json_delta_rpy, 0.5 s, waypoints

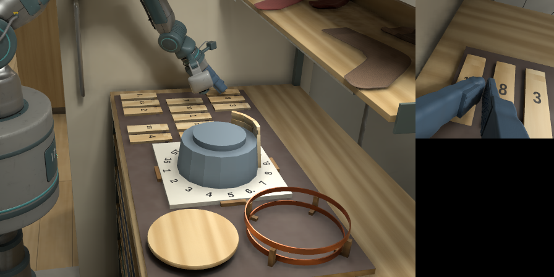R 670 353 50, 67 11 -73, 7 -99 -9, 3. Base. Camera 347 -1234 701, 16 87 -46, 99 -15 5

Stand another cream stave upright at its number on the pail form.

{"arm": {"position": {"x": -0.1, "y": -3.7, "z": -11.8}, "rotation": {"roll": 0.0, "pitch": -0.1, "yaw": 0.1}, "grip": 0.07}}
